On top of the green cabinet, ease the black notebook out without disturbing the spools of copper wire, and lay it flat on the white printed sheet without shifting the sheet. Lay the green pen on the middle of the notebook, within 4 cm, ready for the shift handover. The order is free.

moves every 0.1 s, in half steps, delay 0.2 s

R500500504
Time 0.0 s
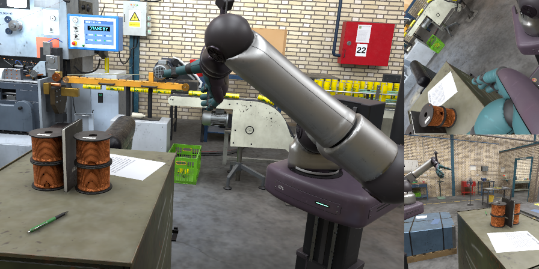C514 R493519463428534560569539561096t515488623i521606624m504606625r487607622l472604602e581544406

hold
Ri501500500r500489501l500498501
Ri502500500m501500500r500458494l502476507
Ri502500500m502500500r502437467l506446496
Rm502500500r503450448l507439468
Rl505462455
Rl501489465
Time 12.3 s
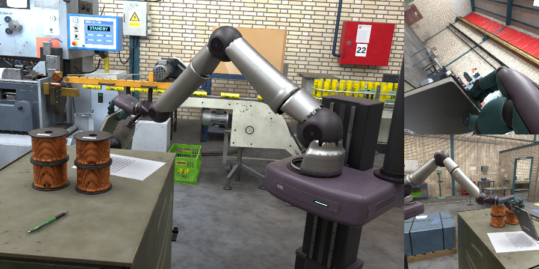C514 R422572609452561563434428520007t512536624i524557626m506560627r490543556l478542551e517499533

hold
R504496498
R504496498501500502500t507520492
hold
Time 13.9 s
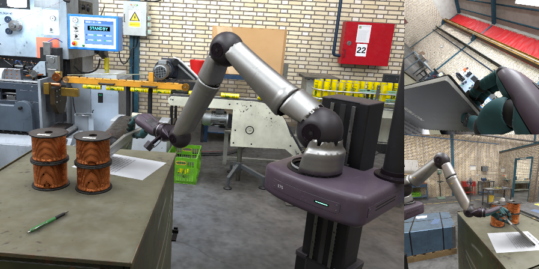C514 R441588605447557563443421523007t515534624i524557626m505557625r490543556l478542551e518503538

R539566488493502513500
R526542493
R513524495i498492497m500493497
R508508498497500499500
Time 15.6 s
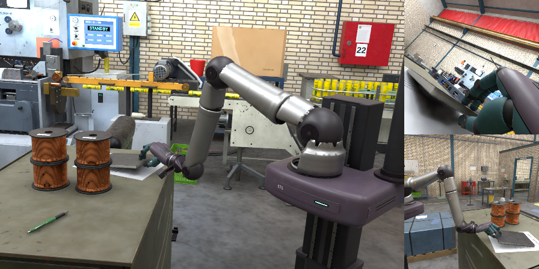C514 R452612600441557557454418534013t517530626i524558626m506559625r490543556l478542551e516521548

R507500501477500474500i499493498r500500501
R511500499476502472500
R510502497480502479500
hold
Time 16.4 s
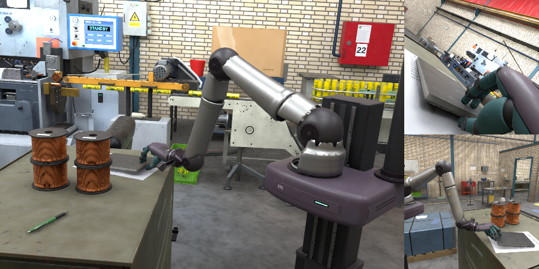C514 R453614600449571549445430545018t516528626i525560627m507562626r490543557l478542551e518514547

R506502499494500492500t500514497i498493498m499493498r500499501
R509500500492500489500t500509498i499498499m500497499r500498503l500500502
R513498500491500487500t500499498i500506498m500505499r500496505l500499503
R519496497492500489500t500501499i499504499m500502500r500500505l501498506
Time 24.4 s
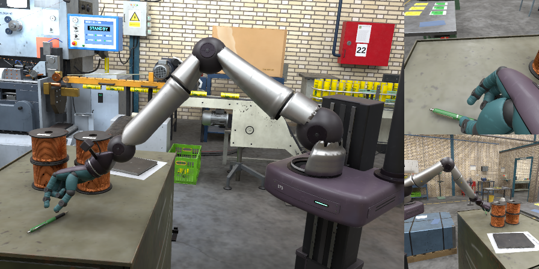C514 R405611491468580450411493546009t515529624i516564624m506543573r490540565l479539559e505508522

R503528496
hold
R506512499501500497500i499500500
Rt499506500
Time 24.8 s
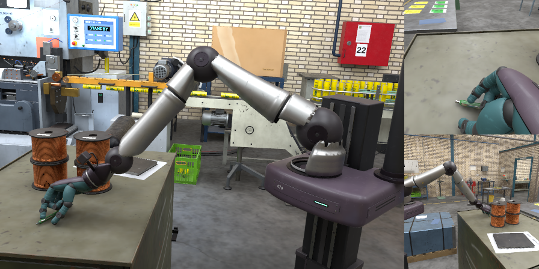C514 R404617490467580450412492546014t515526625i516568626m506543575r490540566l478539560e502513521

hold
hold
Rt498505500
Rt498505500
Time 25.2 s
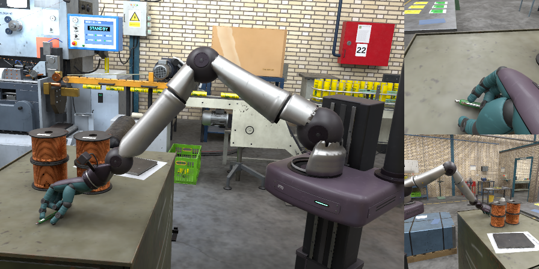C514 R404617490467580450412492546011t516530625i516570626m506543575r490540566l478539560e502514520

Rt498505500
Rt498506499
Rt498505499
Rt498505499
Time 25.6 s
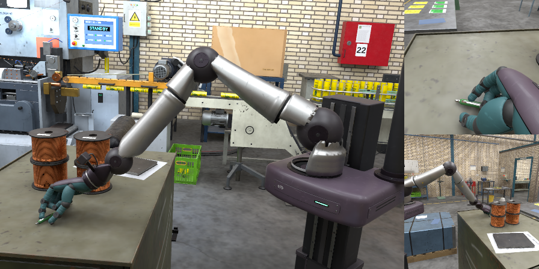C514 R404617490467580450412492546007t517535625i515571626m506543575r490540566l478539560e502514520

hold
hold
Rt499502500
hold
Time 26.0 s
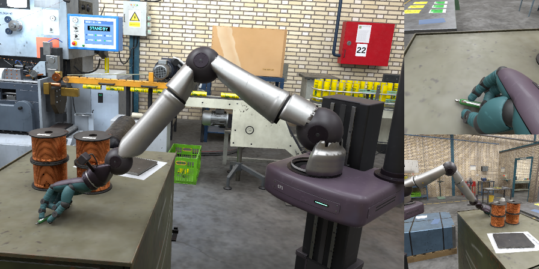C514 R404618490467580451412492546001t516541624i515571626m506543575r490540566l478539560e502514520

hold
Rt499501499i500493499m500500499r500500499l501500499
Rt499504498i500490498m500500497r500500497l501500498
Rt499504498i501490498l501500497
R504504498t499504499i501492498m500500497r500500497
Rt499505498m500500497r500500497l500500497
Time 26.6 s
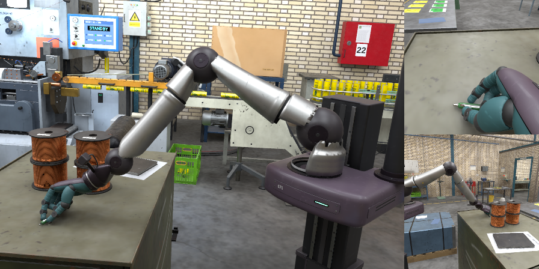C514 R404618490468581450412493546000t517544623i515566625m506543573r490540565l479539559e502514520

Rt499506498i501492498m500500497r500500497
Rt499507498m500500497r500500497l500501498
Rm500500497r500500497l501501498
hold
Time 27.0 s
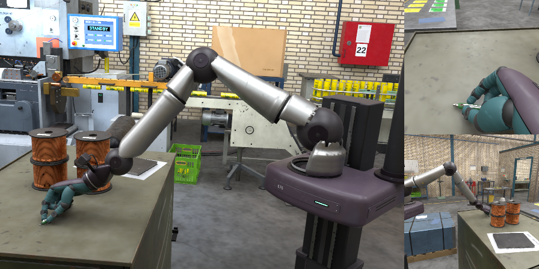C514 R404618490468581451412493546000t518545623i516564625m506543569r490540561l479539555e502514520

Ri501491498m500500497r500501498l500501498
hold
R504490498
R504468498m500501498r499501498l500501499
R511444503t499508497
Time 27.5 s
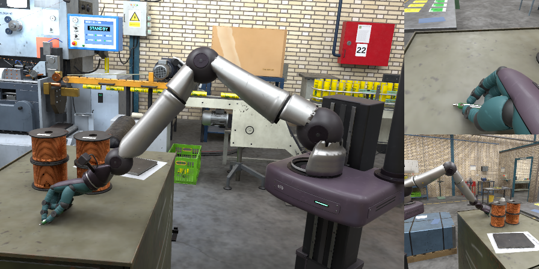C514 R404618490468581450412493546000t518546623i516564625m506543565r491541558l479541552e502514520

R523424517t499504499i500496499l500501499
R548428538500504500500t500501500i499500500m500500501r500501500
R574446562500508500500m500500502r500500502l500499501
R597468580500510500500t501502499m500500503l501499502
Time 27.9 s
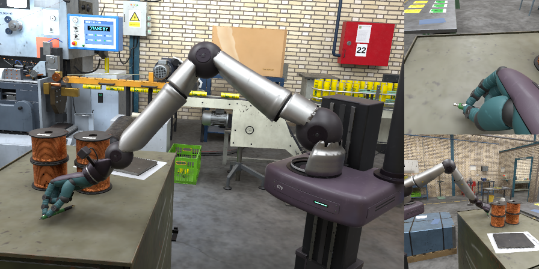C514 R405612490468581451412493546000t516547623i516562625m506544563r490542556l478542551e505509520

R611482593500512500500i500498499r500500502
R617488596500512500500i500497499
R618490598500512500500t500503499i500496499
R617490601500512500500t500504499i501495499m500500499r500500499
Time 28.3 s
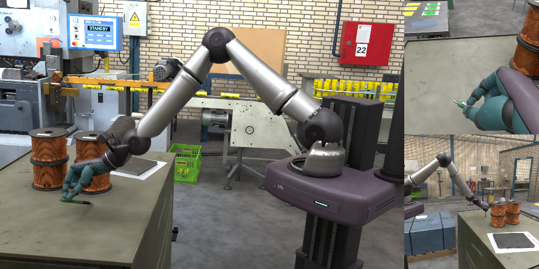C514 R417606501466581452414493550000t517547623i515563625m506544566r490542558l479541553e514499527

R613490605498512501500t501505498i501494499m500500498r500501498l500500499
R609492610498514501500t500502500i500498500
R602492613500514500500m500500501r499500500
R594494620500514500500t498500500i500498499r500499501l500500501
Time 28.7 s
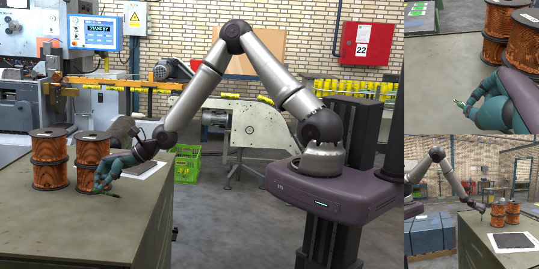C514 R434604517462581455417493556000t517547623i516561625m507544565r490542558l479541553e526493538

R583494626500512500500t498495502i500498501m500499510r500498509l501498508
R569496633500512500500e585504557
R557498640500514500500t499496501i500497501r500499506e568506543
R537500646500514500500t500499500i501494500l500500501e547508532
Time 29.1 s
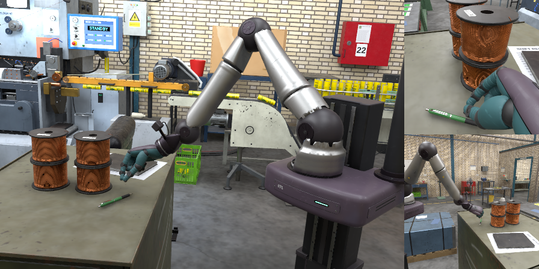C514 R449603535459581458422493562000t516547623i516561625m507543567r490541560l478540554e540492548

R520502643500514500500i501493500e531516529
R507502607i501493499e516514521
Rt501504499i501495498e507510512
Rt500508497i501492497m500500498r500500498l500500498
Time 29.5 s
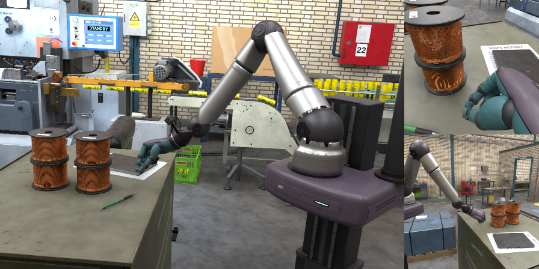C514 R455603557456580460426493567000t515543625i516556626m507543574r490540566l479539560e549493555

R501498506t501506498i501495498m500500497r500500497
Rm500500497r500500497l501500497
Rt501505499m500500497r500500497l501501498
R502500499t500504498m500500497r500501498l500501498
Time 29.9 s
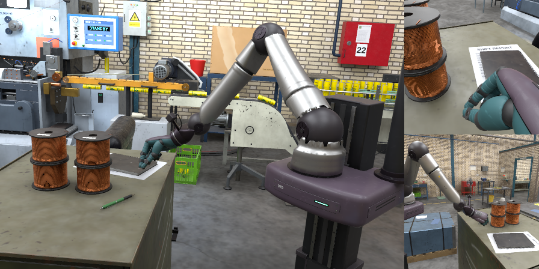C514 R455604565455581461428493569000t515543624i516554626m507543572r490540564l478539558e550494556

R500498491i500496499
R495494473500496500500t500497500i500502500m500500501r500500501l500500501e481488481
R486490448500494500500t500486500i499511500m500500504r500500502e462476459
R478486421500490500500t500482500i499515500m500500505l500500502e444466437
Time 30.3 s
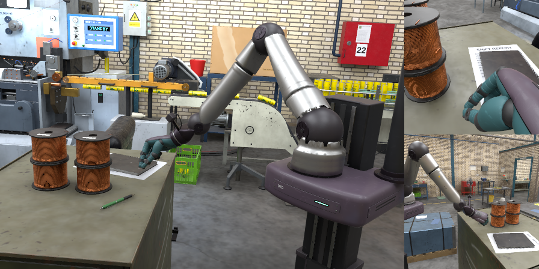C514 R455603565455581461428493569000t515543624i516554626m507543569r490541561l478540556e550494556

R470486398500488500500t500485500i499513500m500500502r500500502l500500502e437466429
R466494382500486500500i499507500m500500502r500500502
R466504377500484500500r500500502
R468518381500484500500l500500501
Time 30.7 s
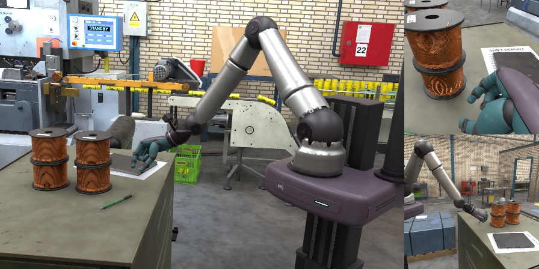C514 R452602553457580459425493565015t515525624i515568626m507543573r490541564l478540558e543490549

R473524394500486500500
R479526414l501499501
R485520438
R491512462
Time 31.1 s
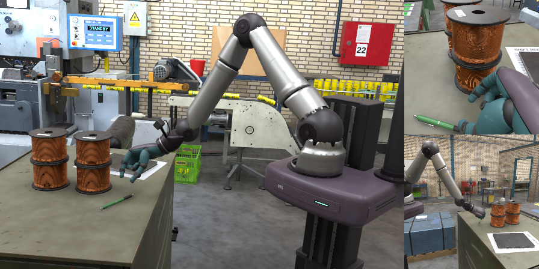C514 R447604536461581456420493559017t515524624i515570626m507543574r490541565l478540559e534489541

hold
hold
hold
hold
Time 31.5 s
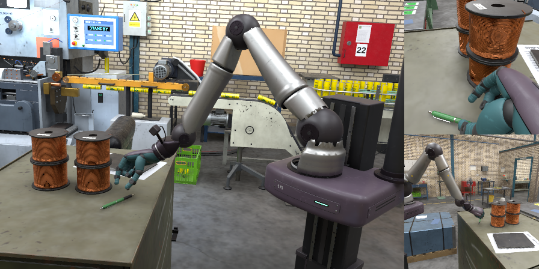C514 R445606530461581455419493558017t515524624i515570626m507543574r490541566l479539560e529490537

hold
hold
hold
R501498497
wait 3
R498518492t500502500i500499500
R492538486t500504499i500495499m499500499
R491554482503500501500t500501500i500499500m499500500
R492558484
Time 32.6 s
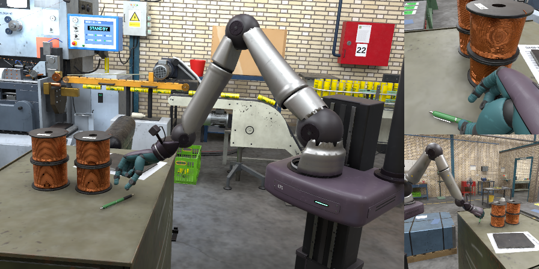C514 R445607529461581455419493558017t515524624i515570626m507543574r490541566l479539560e528490536

R496552488
R499544494
R503530496t500501500
hold
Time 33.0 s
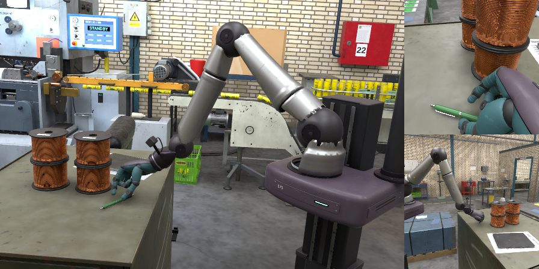C514 R443615527461581456419493558015t515525624i515568626m506543574r490541566l479539560e521496536

R504510498t498504500i500495500
hold
R499508498500500500500i500494500
Rt496503500i500494500
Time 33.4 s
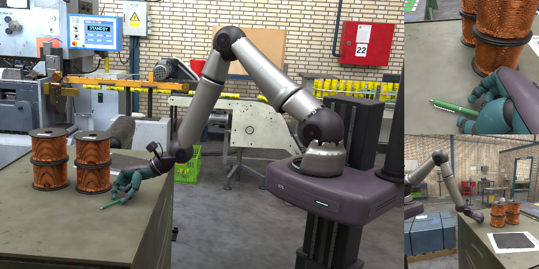C514 R444618527461581456419492558013t519527624i515568626m506543574r490541566l479539560e520499536

Rt496503500i501494500
R501506497i501493499
Rt496504500i501493499
Ri500494500
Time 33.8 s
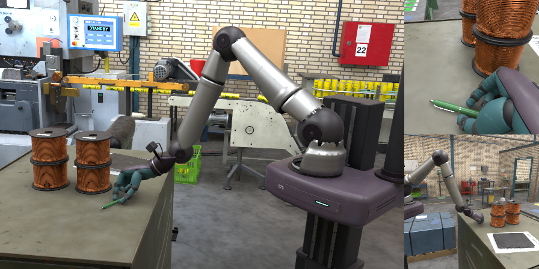C514 R443618527461581456419493558007t519530624i516561626m506543574r490541566l479539560e520499536

Rt495503500i500496500
Rt495504500i500496500
Rt496501499
Rt496505498i501493498m500500499l500500499
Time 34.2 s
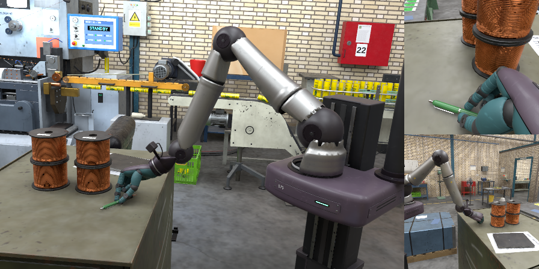C514 R443618527461581456419492558001t519532625i516554626m506543574r490541566l479539560e520499536

Rt496509497i502489496m501500497r500500497l500500498
Rt497512496i502488495l501500497
Rt497511497i502489496m500500497r500500497
Rm500500497r500500497l501501497
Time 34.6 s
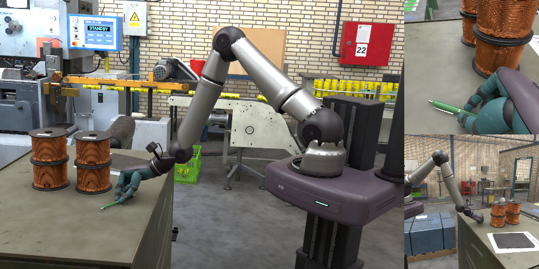C514 R443618527461581456419492558000t519533624i517551626m506543573r490541565l479539559e520499536

Rt497511497m500500497
Rm500500497r500500497l500500498
Rm500500497r500500497l500500498
hold
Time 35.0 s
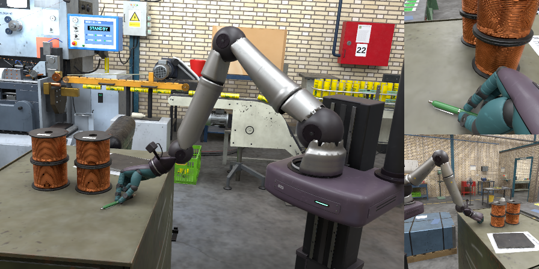C514 R443618527461581456419492558000t520533624i517551625m506543569r490541561l479540555e520499536

Rm500500497r499501497l500501498
R502502499
R502484499
R503462501m500501498r500501499l500501499
R507438510
R514424526t498504499i500496499m500501500r500502500
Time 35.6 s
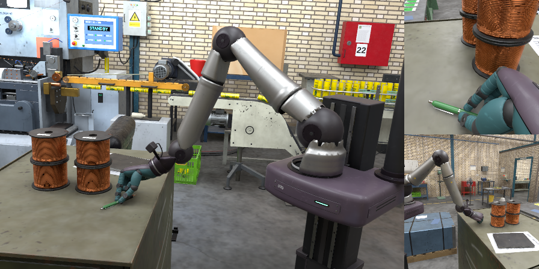C514 R443618527461581456419492558000t519534624i517551625m506543564r490541557l479540552e520499536

R528432557500504500500t499505499i501495498r500501501l500500501
R543450588500510500500t499501501i500502501m500499511r500498510l501498508
R551468613500514500500t499503501
R555478620500514500500t499505500
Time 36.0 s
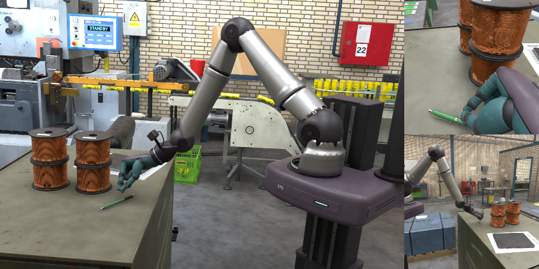C514 R444608530461581456419492558000t516536624i517547624m506544564r490543557l478541552e527492536

R541486589500510500500t499506500
R526492552t500503499i500498500
Rt500505498i500496499m500500498r500500498l500500499
R505498504500502500500m500500497r500500497l500500498
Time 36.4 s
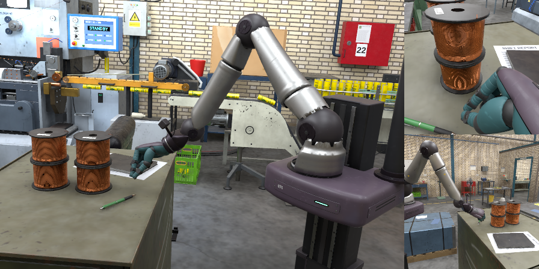C514 R452604547458581459423493564000t515538625i517550625m506543574r490540566l479539559e537489544

Rm500500497r500500497l500500497
R502500499m500500497r500500497
Rr500501498l500501498
Rm500500498r500501498
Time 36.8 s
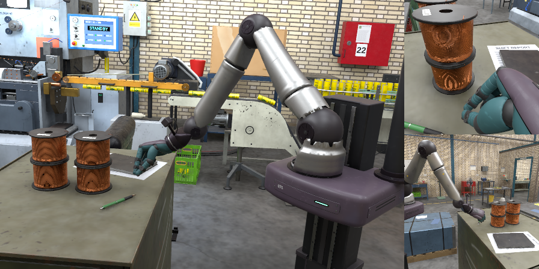C514 R453604550457581459424493565000t515539624i517551625m506543571r490540564l479539557e539489545

hold
R502498495504500503500t500503499i501496499
R501496488510502510500t500497500i500504501m500500502r500500501l500499501
R499496480521506518500t500489500i499514501m500500504r500500502l500500502
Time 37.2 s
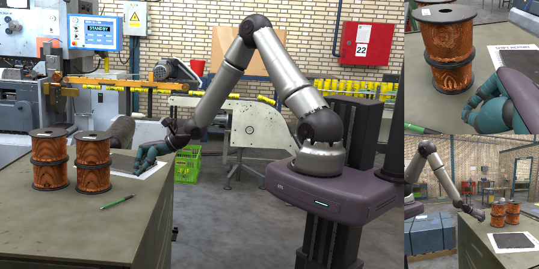C514 R453604550457581459424493565000t515539624i517551625m506543569r490541561l478540555e538489545

R496494475529508525500t500486500i498518501m500500505r500501503l500500502
R496494471539512527500i498517500r500500502l500500502
R496492471543512525500i499508499r500500502
R496492471547514520500l500500501
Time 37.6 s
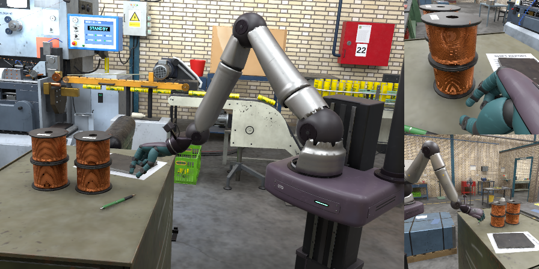C514 R452603547449580468427479565011t515528624i516565627m506543573r490541563l478540557e534489540

R496494471548514517500r500499502l501500501
R496494471550514512500
R495494469551514507500
R493494470551516502500l500499501
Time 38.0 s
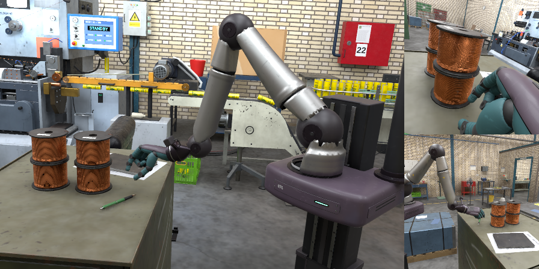C514 R450602544439579491435456562017t515524624i515569626m506543574r490540566l479540559e524490530

R492496468550516496500
R492496468550516491500
R490498469550516487500
R490498469548518483500
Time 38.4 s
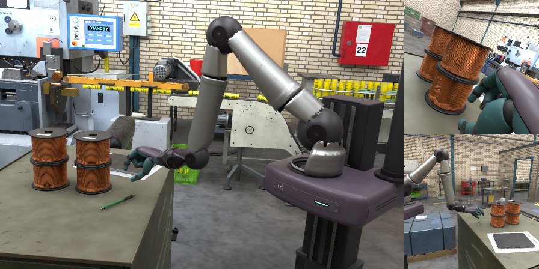C514 R449602540438577517440440553017t515524624i515569626m506543574r490540566l479539560e515493520

R488498470545518478500
R488500470540518474500
R488500470539518470500e486506435
R489502472535518468500
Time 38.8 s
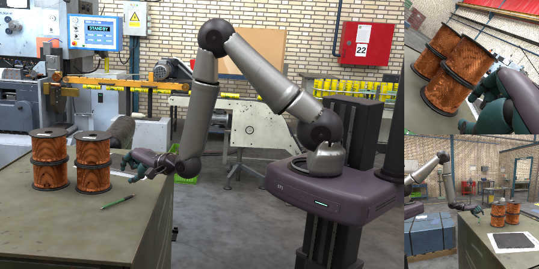C514 R447601536448575541439434543017t515524624i515569626m506543574r490540566l479539560e510495507

R488504473533520464500
R486504474528520460500
R486504474525520457500
R486504474519520456500
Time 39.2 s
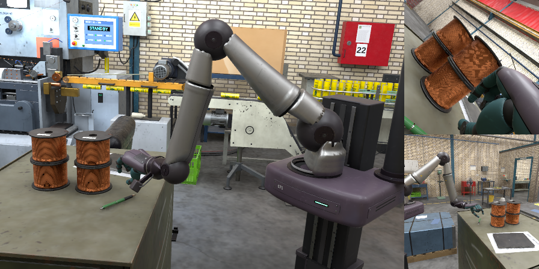C514 R446602533465573559431437537017t515524624i515569626m506543574r490540566l479539560e508496498

R487506475517520455500
R488508477511522453500
R486508478507522453500
R487508480502522453500
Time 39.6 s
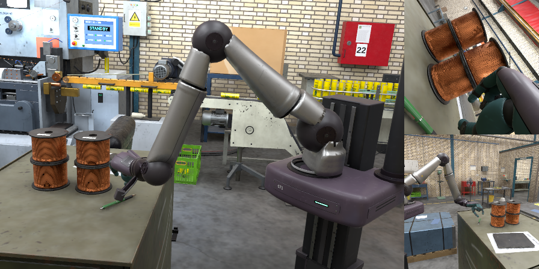C514 R444603529489571570422450538017t515524624i515569626m506543574r490540566l479539560e507497491

R487508480500522453500
R487508480495522453500
R486508482491522453500
R487510480487520459500
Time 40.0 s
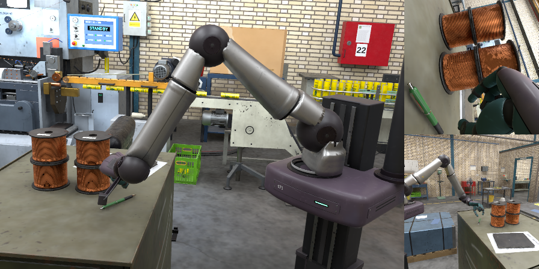C514 R442604526515569571418469547017t515524624i515569626m506543574r490540566l479539560e505499489

R488510477489516467500
R489510476490512478500
R493506483
hold
